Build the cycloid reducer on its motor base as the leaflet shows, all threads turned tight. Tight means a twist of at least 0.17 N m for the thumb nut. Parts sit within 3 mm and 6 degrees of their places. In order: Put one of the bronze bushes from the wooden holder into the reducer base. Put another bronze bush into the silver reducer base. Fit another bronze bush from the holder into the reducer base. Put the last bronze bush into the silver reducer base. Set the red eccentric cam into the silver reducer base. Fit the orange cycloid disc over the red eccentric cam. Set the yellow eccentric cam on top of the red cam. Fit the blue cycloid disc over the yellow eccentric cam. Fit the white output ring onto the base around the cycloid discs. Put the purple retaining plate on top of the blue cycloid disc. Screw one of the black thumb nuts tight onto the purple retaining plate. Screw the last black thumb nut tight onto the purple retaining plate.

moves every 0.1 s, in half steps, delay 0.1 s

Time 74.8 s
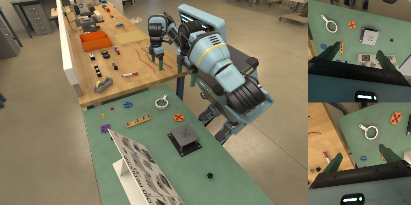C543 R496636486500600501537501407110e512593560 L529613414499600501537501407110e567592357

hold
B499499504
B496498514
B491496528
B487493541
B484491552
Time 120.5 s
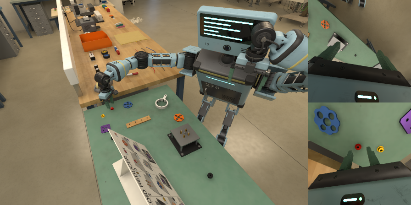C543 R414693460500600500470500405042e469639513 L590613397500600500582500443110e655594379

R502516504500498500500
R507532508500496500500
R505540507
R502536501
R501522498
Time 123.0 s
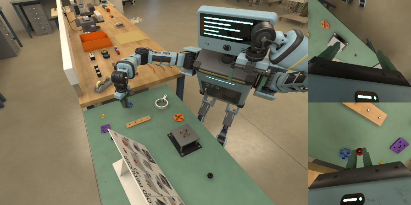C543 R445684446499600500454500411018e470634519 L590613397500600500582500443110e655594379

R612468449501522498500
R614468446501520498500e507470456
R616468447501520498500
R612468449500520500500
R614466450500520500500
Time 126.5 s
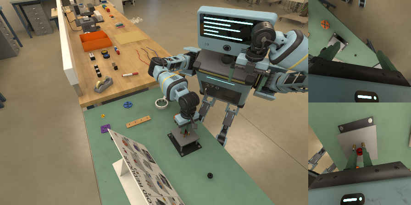C543 R529681389500600500409500459018e497622458 L590613397500600500582500443110e655594379

R500500500
hold
R500500500500500500510
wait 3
R500488500
R500468500
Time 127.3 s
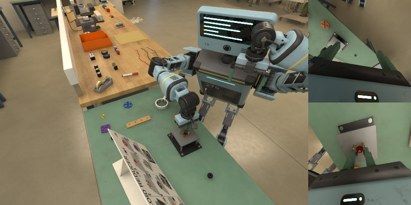C543 R529681389500600500409500459028e497622458 L590613397500600500582500443110e655594379

R499464522500504500540
R497480561500512500540
R493500593500518500540
R491518608500520500540
R490532610500522500526e448496578
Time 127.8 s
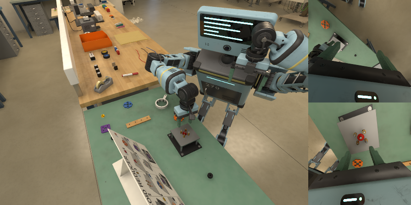C543 R528676400500600500406500466064e491618467 L590613397500600500582500443110e655594378

R490538610500522500500
R491546603500522500500
R494554591501522498500
R496556567503518499500
R498548536502512501500
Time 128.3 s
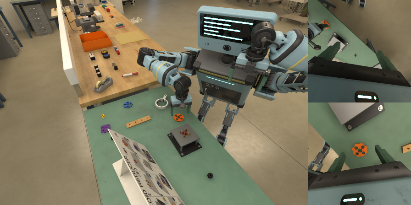C543 R527687428500600499401500486090e478620487 L590613397500600500582500443110e655594378

R500534512500506500500
hold
hold
R500500500
hold
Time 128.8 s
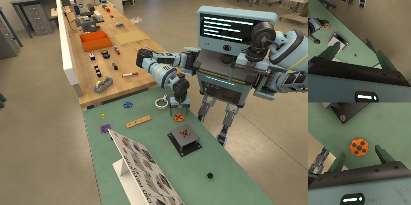C543 R527694433500600499400500491090e477624489 L590613397500600500582500443110e655594378

hold
R500516500502502501500
R501534503e500508493
R501540503
R502534501
R500520500
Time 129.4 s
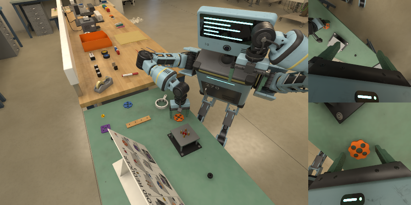C543 R527700433499600500400499492090e477626488 L590613397500600500582500443110e655595379

R500508500501500498463
hold
hold
hold
hold
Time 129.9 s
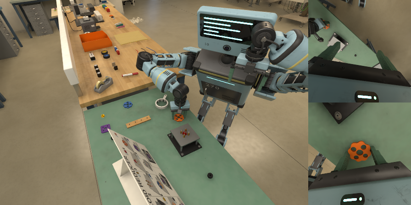C543 R527702433500600501400500492063e476627487 L590613397500600500582500443110e655594379

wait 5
R500496500
R500476500
R500452496
R503432471500494500500
R503422442500486500500e524462470
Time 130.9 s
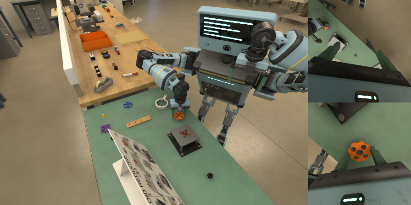C543 R527695432500600500400500492062e477625488 L590613397500600500582500443110e655594379

R505424415500480500500e533466450
R508434398500478500500e542474434
R509444392500478500500
R508446389500476500500
R507460391498478499500
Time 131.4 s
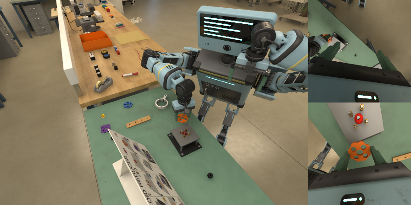C543 R528677407500600501404501473062e486618474 L590613397500600500582500443110e655594379

R505478399497480501500
R502506436499484502500
R501528475499490502500
R499526495
R498510499
